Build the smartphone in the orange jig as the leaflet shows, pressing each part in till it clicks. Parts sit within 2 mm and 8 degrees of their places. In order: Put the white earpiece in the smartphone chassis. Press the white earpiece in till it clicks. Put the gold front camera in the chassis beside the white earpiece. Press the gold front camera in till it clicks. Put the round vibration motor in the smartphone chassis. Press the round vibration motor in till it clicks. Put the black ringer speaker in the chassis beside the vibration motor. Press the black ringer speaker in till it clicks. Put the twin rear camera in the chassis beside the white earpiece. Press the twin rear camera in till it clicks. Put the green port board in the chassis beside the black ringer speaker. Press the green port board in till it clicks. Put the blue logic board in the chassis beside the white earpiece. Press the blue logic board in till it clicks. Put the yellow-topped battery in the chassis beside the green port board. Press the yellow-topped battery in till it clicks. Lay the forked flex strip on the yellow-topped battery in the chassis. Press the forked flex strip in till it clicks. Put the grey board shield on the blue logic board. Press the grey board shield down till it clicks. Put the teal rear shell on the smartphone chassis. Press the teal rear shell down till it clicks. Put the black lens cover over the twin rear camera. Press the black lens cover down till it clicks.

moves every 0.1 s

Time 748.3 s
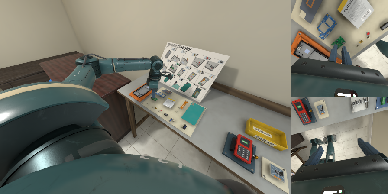C544 R612561227500600499574500433110e614537159 L512613364500600500472500404015e439555344

L506506455499539500500e500499500
L505506462500532499500
L504505473500523499500
L502503486499513500500
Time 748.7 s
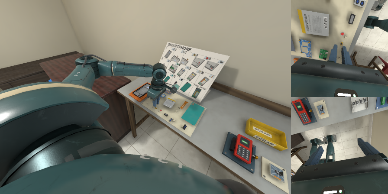C544 R612561227500600499575500433110e614537159 L514615348500600501431501427015e438555344

L501502495
hold
L500500500
L500501500
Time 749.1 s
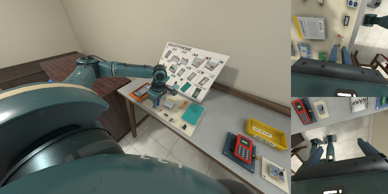C544 R612561227500600499575500433110e614537159 L515616347500600500428500430015e439555344

L500508500
L500515500501499500500
L500514501
L500508501
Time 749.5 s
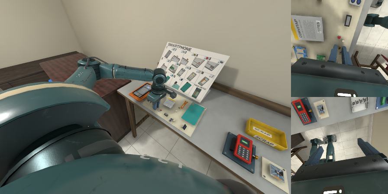C544 R612561227500600499574500433110e614537159 L515620347500600501429500430015e439557344

hold
hold
L500500500500500500492
hold
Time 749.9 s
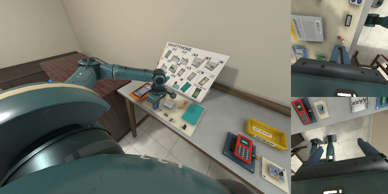C544 R612561227500600499574500433110e614537159 L515621347500600501429500430007e439557344

hold
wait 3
L500493500
L500486501
L500483505
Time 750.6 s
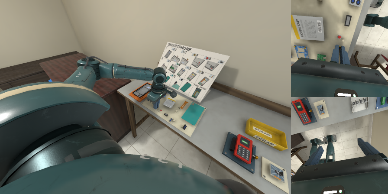C544 R612561227500600499574500433110e614537159 L515618347500600501429501430007e439556344

L499486512
L499488526500499500500
L498491538500498500500
L498494547
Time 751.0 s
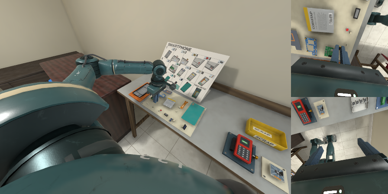C544 R612561227500600499575500433110e614537159 L514613357500600500430500429007e439554344

L497496553500499500500
L497498555501498500500
L497500554501498500500
L497504554
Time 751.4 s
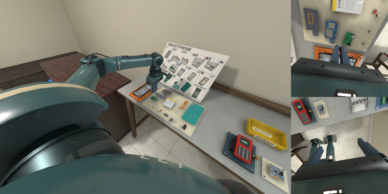C544 R612561227500600499575500433110e614537159 L513612378500600500431500427007e444554345

L497506554501499500500e528499505
L498507544501498500500
L499505533
L500504518
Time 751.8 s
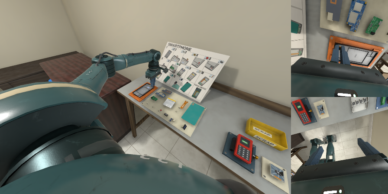C544 R612561227500600499574500433110e614537159 L512614396500600499433500426007e454554347

hold
hold
hold
L499504500500501500500
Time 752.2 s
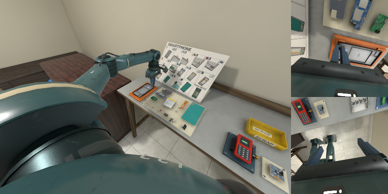C544 R612561227500600499574500433110e614537159 L512614398500600500433500426007e456555347

L499506500500502500500
L499506500
L500504500
hold
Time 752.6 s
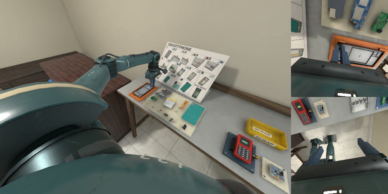C544 R612561227500600499575500433110e614537159 L512616398500600500432500427007e456556347

hold
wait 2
L501500501
hold
L500500500500500500503
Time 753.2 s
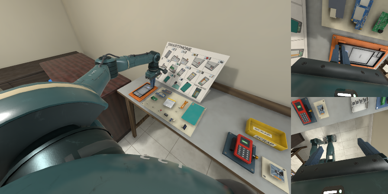C544 R612561227500600499575500433110e614537159 L512617398500600500432500427008e456556347

L500500500
hold
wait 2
L500499500
L500498500500500500491
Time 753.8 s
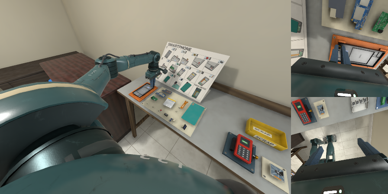C544 R612561227500600499574500433110e614537159 L512616398500600500432500427009e456556347

hold
hold
hold
hold
L497500497
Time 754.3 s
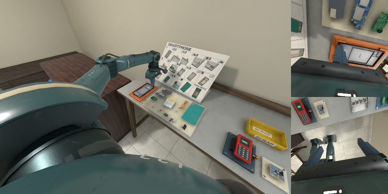C544 R612561227500600499574500433110e614537159 L512616398500600500432500427000e456555347

L495501494500498500500
L496502495
L499502498
L500502500
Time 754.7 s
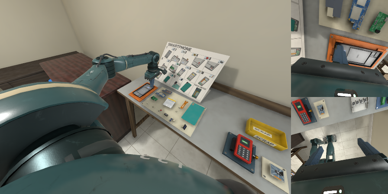C544 R612561227500600499574500433110e614537159 L511617397500600500433500426000e453556346

L500503500
hold
hold
hold
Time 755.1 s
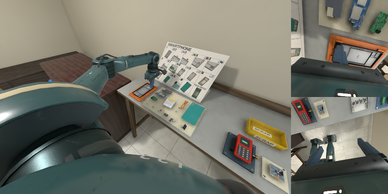C544 R612561227500600499574500433110e614537159 L511617397500600500433500426000e453556347

hold
L500504500
L500507500
L500509500
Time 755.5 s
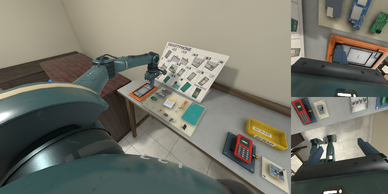C544 R612561227500600500574500433110e614537160 L511618397500600500433500426000e454556347

L500510500
L500510500
hold
hold
L500501500
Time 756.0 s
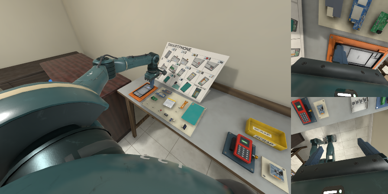C544 R612561227500600500574500433110e614537160 L511618397501600501433501426000e454557347

L500494499
L501491495500498500500
L502490489500494500519
L504492478500489500500
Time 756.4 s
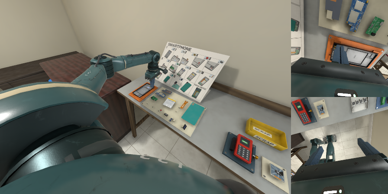C544 R612561227500600499574500433110e614537159 L511615395500600500436500424001e452555346

L507494467499483500500
L508495459499479500500e484497498
L509495454499477500500e485495498
L510497452499476500500
